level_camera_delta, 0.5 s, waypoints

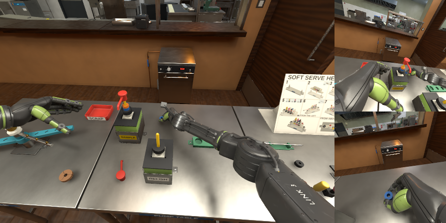R -28 571 561, -62 73 28, 41 0 91, 9, tips 15 29 124, 15 63 125, 7 44 67, -10 40 59, -21 40 54. L -302 321 320, 76 64 11, 15 0 -99, 96, tips 15 12 123, 21 -106 124, 4 -106 125, -13 -107 122, -28 -104 102. Base. Head 11 43. Camera 1437, 0 68 73, 100 0 0

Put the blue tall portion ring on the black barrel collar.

R501427469500491500491t501513497i501489497m500501496r499501498l500502497 L500500500 B500500500
